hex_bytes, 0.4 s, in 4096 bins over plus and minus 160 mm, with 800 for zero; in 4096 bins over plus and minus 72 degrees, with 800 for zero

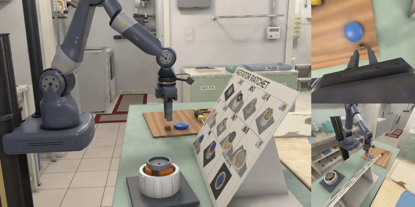R 38 325 1141, 1 100 1, 19 1 -98, 27. Base. Camera 1269, -1 23 97, 100 3 0

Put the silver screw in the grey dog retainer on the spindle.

7E47D18CD8017FC81AD21800800800
